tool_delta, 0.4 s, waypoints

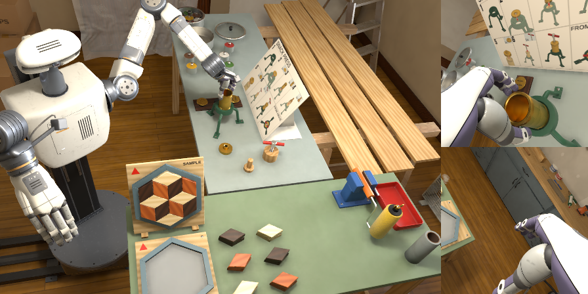R -289 751 433, 0 100 0, 68 0 -73, 96, tips 15 -12 123, 21 106 124, 4 106 125, -13 107 122, -28 104 102. L 123 1044 1246, 0 100 0, -55 0 -83, 65, tips 15 -7 124, 23 -87 125, 6 -86 126, -10 -40 66, -22 -39 59. Base. Camera 2032, 7 75 66, 100 -9 0

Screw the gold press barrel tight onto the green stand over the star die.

R501500500 L499503501501499409489t500494500i500506500m501506500r500500500l500500499 B500500500
